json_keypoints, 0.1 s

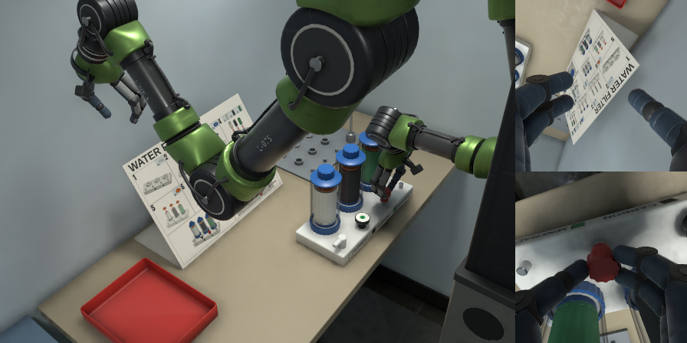R 277 -293 887, 9 7 -99, 15 99 8, 20, tips 0 -18 145, 12 19 146, -12 18 146. L 611 225 1259, 4 -21 -98, 90 43 -6, 49, tips 0 34 146, 12 -33 146, -12 -32 147. Base. Camera -221 696 1774, 56 -57 -60, -75 -66 -6
{"right": {"points": [266.8, -301.0, 1006.3, 274.4, -312.5, 885.4, 280.2, -273.5, 888.6], "thumb": [0.0, -18.1, 144.6], "index": [11.5, 18.6, 145.9], "middle": [-11.5, 18.5, 146.3]}, "left": {"points": [606.3, 250.7, 1375.7, 641.9, 240.3, 1256.4, 579.4, 210.5, 1260.6], "thumb": [0.0, 33.8, 146.0], "index": [11.5, -33.0, 146.5], "middle": [-11.5, -32.4, 146.6]}, "base": [0.0, 0.0, 0.000]}

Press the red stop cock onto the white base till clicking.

{"right": {"points": [266.3, -301.1, 994.4, 275.0, -305.2, 874.2, 278.6, -280.9, 876.1], "thumb": [0.0, 8.5, 132.7], "index": [11.5, -4.8, 135.2], "middle": [-11.5, -6.0, 135.5]}, "left": {"points": [606.3, 250.6, 1375.7, 642.1, 240.3, 1256.4, 579.2, 210.3, 1260.6], "thumb": [0.0, 34.0, 146.0], "index": [11.5, -33.2, 146.9], "middle": [-11.5, -32.7, 146.6]}}
